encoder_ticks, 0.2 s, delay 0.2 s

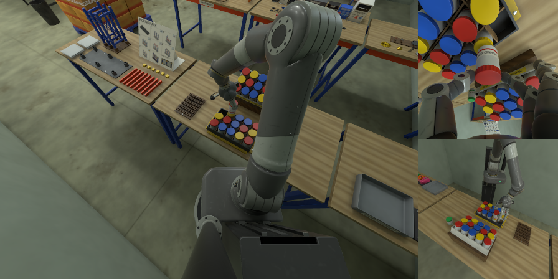R joints 9 33 27 109 -69 60 21, 601 6 182, 14 -39 -91, 97 25 4, 47, tips 0 -37 175, 30 95 176, 0 34 178, -30 95 176. Torso joints 869. Base. Camera 3 156 858, 45 0 -89, 0 -100 0
2153,2427,2354,3289,1266,2735,2291,47,0,-37,175,30,95,176,0,34,178,-30,95,176,869,0,0,2048

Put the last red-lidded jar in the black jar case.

2086,2475,2351,3214,1265,2792,2298,32,0,-18,170,30,95,177,0,5,169,-30,95,176,870,0,0,2048
